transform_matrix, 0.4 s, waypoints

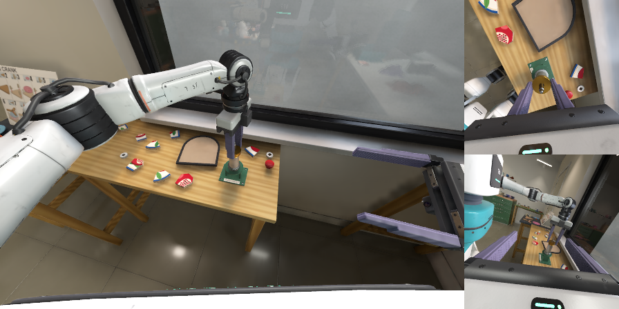R 299 -263 1065, 34 94 -7, 93 -33 19, 128. L 511 -19 936, -1 0 -100, 89 -46 0, 47. Base. Camera 148 -2 1327, 66 -2 -75, -2 -100 0
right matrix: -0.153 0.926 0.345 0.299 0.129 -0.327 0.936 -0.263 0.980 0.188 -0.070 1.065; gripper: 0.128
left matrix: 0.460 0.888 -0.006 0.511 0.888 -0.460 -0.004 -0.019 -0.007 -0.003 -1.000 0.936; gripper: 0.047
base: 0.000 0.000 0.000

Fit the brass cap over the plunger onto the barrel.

right matrix: -0.153 0.926 0.344 0.299 0.129 -0.327 0.936 -0.263 0.980 0.188 -0.070 1.065
left matrix: 0.754 0.657 -0.006 0.511 0.657 -0.754 -0.002 -0.019 -0.005 -0.002 -1.000 0.927; gripper: 0.037
